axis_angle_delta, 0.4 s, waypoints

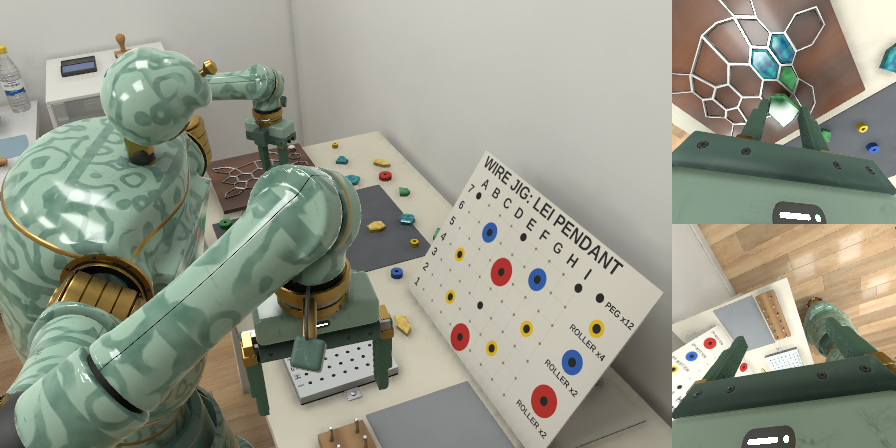R 419 -399 314, 0 1 -100, -97 -26 -1, 110. L 243 517 57, 2 -1 -100, 88 -48 2, 42. Base. Camera 473 -843 812, -6 83 -56, 100 3 -5

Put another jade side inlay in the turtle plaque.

right position: 0.0 0.0 0.0
left position: -0.9 0.9 -0.7; rotation: 0.34 -0.06 -0.94 1.8; gripper: 3.2
base: 0.0 0.0 0.0
